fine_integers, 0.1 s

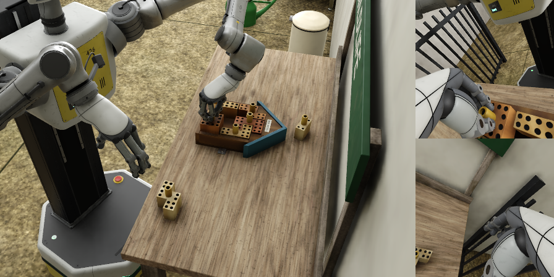R 515 -224 312, 0 0 -100, 100 0 0, 104, tips 9 -10 133, 25 112 135, 7 113 135, -11 113 131. L 464 191 100, -1 -2 -100, 40 92 -3, 11, tips 16 -35 135, 26 -63 136, 7 -63 135, -11 -40 67. Camera 1049 -650 994, -42 58 -70, 82 58 -1
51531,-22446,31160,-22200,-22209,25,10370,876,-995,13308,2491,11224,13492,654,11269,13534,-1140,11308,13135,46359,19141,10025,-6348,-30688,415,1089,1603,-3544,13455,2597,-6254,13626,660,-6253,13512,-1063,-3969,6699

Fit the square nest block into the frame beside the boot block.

51547,-22475,31145,-22200,-22213,16,10370,877,-993,13308,2491,11222,13493,654,11266,13535,-1140,11305,13136,46378,19076,9532,-6344,-30705,417,0,1676,-4692,13127,2438,-5560,13397,632,-6042,13377,-1065,-3961,6698
